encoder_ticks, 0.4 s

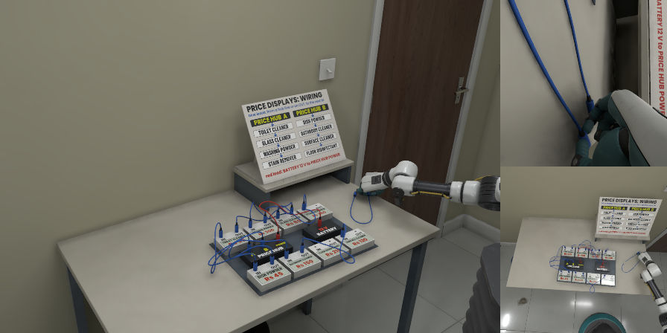R joints 8 49 67 26 -31 -25, 454 -702 5, 9 -64 -76, 99 13 0, 1, tips 18 34 106, 19 58 107, 6 44 70, -10 41 62, -21 40 56. Torso joints 350. Base. Camera 464 1041 899, 24 -87 -42, -96 -27 2
2141,2608,2807,2344,1691,1768,1,18,34,106,19,58,107,6,44,70,-10,41,62,-21,40,56,350,0,0,2048

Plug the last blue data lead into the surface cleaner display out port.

2103,2670,2884,2365,1646,1823,0,18,39,104,19,53,105,6,44,65,-10,41,58,-21,40,53,350,0,0,2048
